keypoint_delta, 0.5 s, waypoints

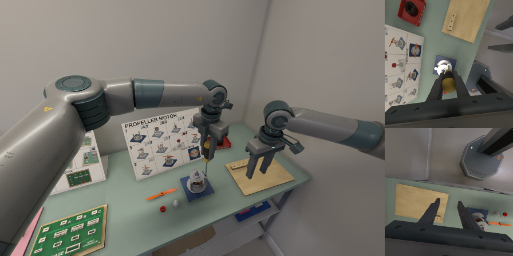R 249 479 384, 0 100 0, -93 0 -36, 56. L 61 437 443, -1 100 0, 70 0 -71, 29. Base. Camera 667, 0 57 82, 100 0 0

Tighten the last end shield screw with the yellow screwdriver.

R500500500 L500502500446500502556500499 B500500500
